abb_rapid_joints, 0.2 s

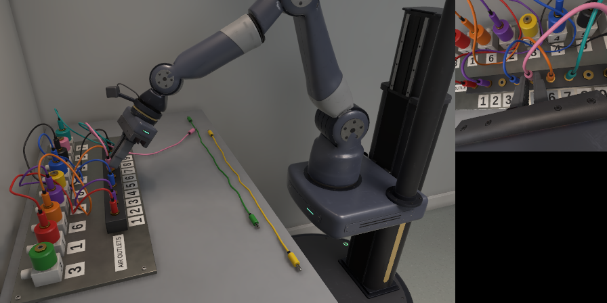R joints 5 32 85 22 26 -32, 653 -15 82, 63 11 -77, 18 -98 0, 11. Torso joints 354. Base. Camera 625 751 498, -27 -84 -48, -95 31 0
MoveAbsJ [5.0,32.1,84.9,22.2,26.0,-32.0], vmax, fine, tool0;
g_MoveTo 10.8;
Set_torso [353.6];
Set_base [0.0,0.0,0.0];

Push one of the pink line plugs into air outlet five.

MoveAbsJ [5.0,32.5,85.3,22.9,25.2,-32.7], vmax, fine, tool0;
g_MoveTo 0.0;
Set_base [0.0,0.2,0.0];
